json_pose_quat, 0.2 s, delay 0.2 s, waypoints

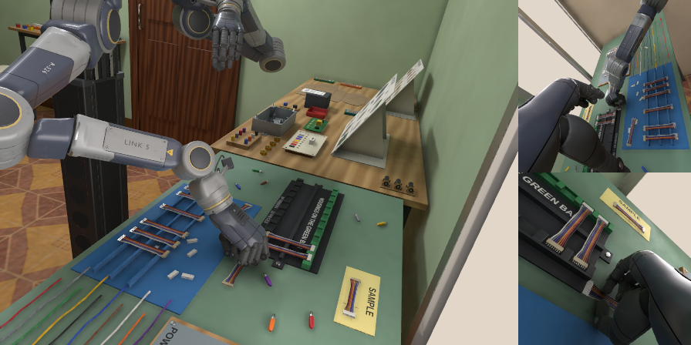R 466 -251 -4, 2 0 -100, 100 -2 2, 2, tips 18 34 106, 19 59 108, 6 44 67, -10 40 60, -21 40 54. L 248 40 319, 10 -24 -97, -37 89 -26, 96, tips 15 12 123, 21 -106 124, 4 -106 125, -13 -107 122, -28 -104 102. Base. Camera 633 -815 490, -24 87 -44, 94 33 12
{"right": {"position": [0.466, -0.251, -0.004], "rotation": [0.005, 0.713, 0.701, 0.008], "gripper": 0.002, "thumb": [0.018, 0.034, 0.106], "index": [0.019, 0.059, 0.108], "middle": [0.006, 0.044, 0.067], "ring": [-0.010, 0.040, 0.060], "little": [-0.021, 0.040, 0.054]}, "left": {"position": [0.248, 0.040, 0.319], "rotation": [0.024, -0.195, 0.972, -0.127], "gripper": 0.096, "thumb": [0.015, 0.012, 0.123], "index": [0.021, -0.106, 0.124], "middle": [0.004, -0.106, 0.125], "ring": [-0.013, -0.107, 0.122], "little": [-0.028, -0.104, 0.102]}, "base": [0.000, 0.000, 0.000]}

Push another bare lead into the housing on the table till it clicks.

{"right": {"position": [0.466, -0.250, -0.008], "rotation": [0.008, 0.713, 0.701, 0.003], "gripper": 0.000, "thumb": [0.021, 0.054, 0.094], "index": [0.023, 0.040, 0.095], "middle": [0.007, 0.044, 0.065], "ring": [-0.010, 0.041, 0.057], "little": [-0.021, 0.041, 0.053]}, "left": {"position": [0.248, 0.039, 0.319], "rotation": [0.024, -0.192, 0.973, -0.127]}, "base": [0.000, 0.000, 0.001]}
